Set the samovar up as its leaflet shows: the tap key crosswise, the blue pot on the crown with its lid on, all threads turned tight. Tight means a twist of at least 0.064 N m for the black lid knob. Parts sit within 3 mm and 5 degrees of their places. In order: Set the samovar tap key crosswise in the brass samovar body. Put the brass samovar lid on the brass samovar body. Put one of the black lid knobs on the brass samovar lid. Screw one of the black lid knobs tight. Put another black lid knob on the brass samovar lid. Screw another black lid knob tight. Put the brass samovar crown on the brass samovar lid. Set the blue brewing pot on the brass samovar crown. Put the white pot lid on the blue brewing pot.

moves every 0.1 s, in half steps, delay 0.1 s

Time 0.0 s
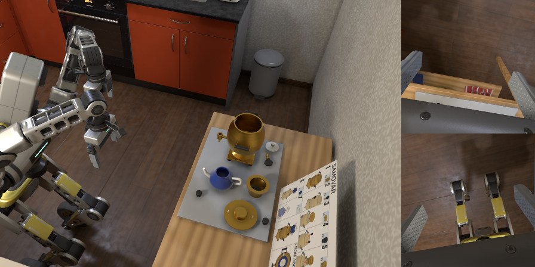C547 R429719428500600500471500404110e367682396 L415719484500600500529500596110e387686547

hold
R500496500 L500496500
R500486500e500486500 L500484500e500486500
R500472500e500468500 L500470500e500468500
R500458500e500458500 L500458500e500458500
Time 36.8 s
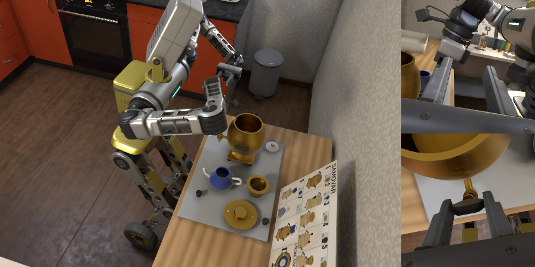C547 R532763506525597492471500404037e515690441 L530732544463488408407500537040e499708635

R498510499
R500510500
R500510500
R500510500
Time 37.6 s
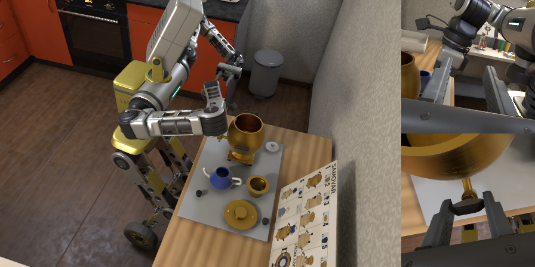C547 R531768506525597492471500404037e516692441 L530732544463488408407500537040e499708635

R500510500
R500512500
R500512500
R500510500
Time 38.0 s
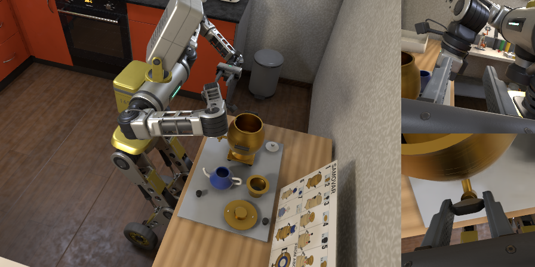C547 R531770506525597492471500404037e516693442 L530732544463488408407500537040e499708635

R500508500
hold
hold
R500502500500500500521
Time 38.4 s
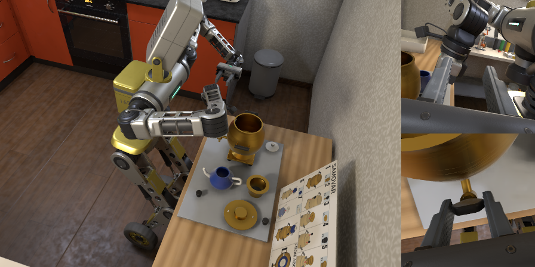C547 R531771506525597492471500404037e517694442 L530732544463488408407500537040e499708635

hold
hold
hold
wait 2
R500476500
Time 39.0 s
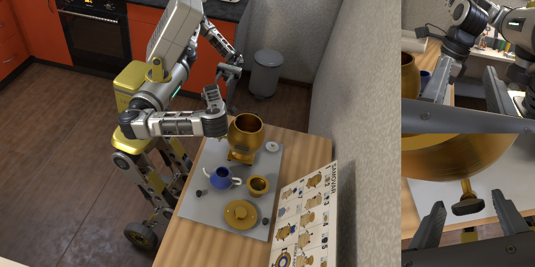C547 R531772506525597492471500404058e517694442 L530732544463488408407500537040e499708635

R499452497
R497448486502498501500
R490458470502498504500
R486472439501500506500
